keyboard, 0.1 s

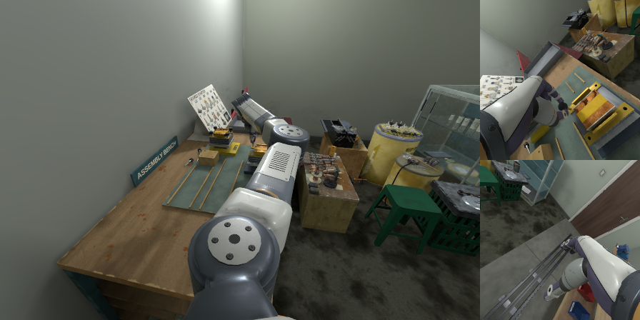R 570 282 -19, 0 100 0, 99 0 12, 96, tips 15 -12 123, 21 106 124, 4 106 125, -13 107 122, -28 104 102. L 63 405 856, -2 100 7, -39 5 -92, 6, tips 15 -31 124, 15 -61 125, 6 -45 63, -10 -42 56, -22 -42 51. Base. Head 83 31. Camera 553, 0 52 85, 100 0 0

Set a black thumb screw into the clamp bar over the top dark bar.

L> f2 x6
